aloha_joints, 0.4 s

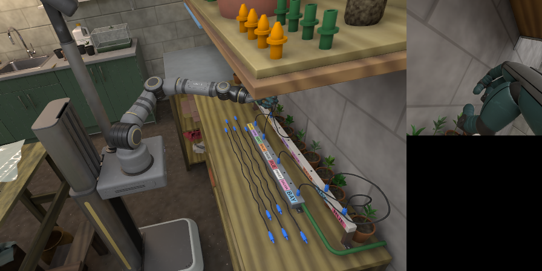R joints -62 71 -86 92 3 10 90, 671 -29 273, 69 -27 -67, 38 -65 65, 10, tips 15 23 90, 14 56 92, 5 36 62. Torso joints 574. Base. Camera 316 -849 814, 5 80 -60, 98 -16 -13
[-1.084, 1.237, -1.500, 1.610, 0.044, 0.178, 1.572, 0.13, 0.015, 0.023, 0.090, 0.014, 0.056, 0.092, 0.005, 0.036, 0.062, 0.574, 0.000, 0.000, 0.000]

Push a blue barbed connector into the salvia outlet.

[-0.588, 1.076, -1.291, 1.492, -0.652, -0.166, 1.467, 0.13, 0.015, 0.023, 0.091, 0.014, 0.056, 0.092, 0.005, 0.037, 0.062, 0.574, 0.000, 0.000, 0.000]
